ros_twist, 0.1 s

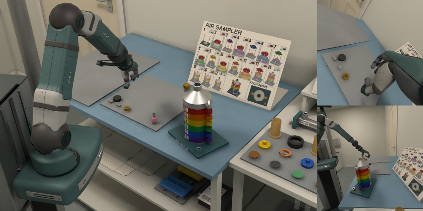R 126 555 147, 0 0 -100, 14 99 0, 22, tips 16 21 106, 17 73 108, 7 44 74. Base. Camera 658 -908 1085, -23 80 -56, 97 24 -6

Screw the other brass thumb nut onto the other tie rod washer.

twist: {linear: {x: -0.091, y: 0.031, z: -0.191}, angular: {x: 0.01, y: -0.01, z: 0.13}}
gripper: {position: 0.022}
thumb: {thumb_x: 0.000, thumb_y: 0.000, thumb_z: 0.000}
index: {index_x: 0.000, index_y: 0.000, index_z: 0.000}
middle: {middle_x: 0.000, middle_y: 0.000, middle_z: 0.000}
cmd_vel: {linear: {x: 0.000, y: 0.000}, angular: {z: 0.00}}
